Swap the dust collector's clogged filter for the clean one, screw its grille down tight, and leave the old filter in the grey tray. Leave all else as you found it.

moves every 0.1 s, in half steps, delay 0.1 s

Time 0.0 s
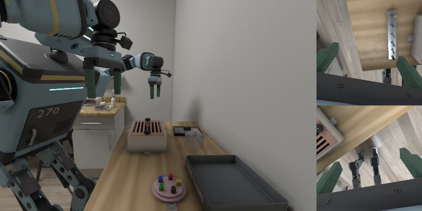C510 R459516366500600500470500404110e406477312 L493533491499600500470500405110e440474546

hold
B502499505
B508495517
B516490534
B524485549
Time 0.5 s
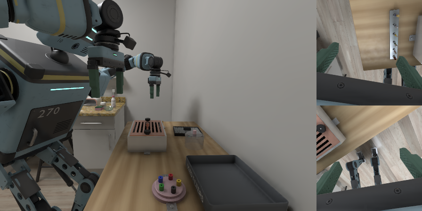C510 R462515368500600500473500404110e409477312 L493533494500600500473500404110e438474547

B530482561
B534481568
B534481569
B532482566
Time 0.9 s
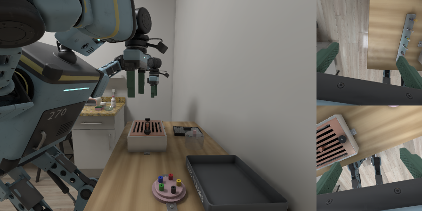C510 R483516378500600500491500400110e438477313 L490533506500600500491500400110e428474549

B528484558
B522488546
B514492531
B506496514
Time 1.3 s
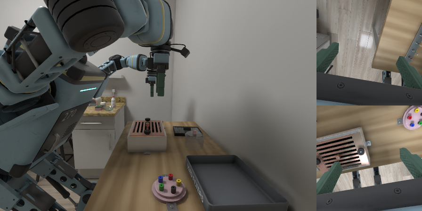C510 R500516390500600500508500400110e468477319 L486533518499600500507500400110e416474550

hold
hold
hold
hold
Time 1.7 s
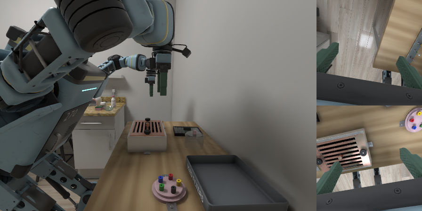C510 R500516391500600500509500400110e472477320 L485533519500600500508500400110e415474550

hold
hold
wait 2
L498500504
L497498507498502499500
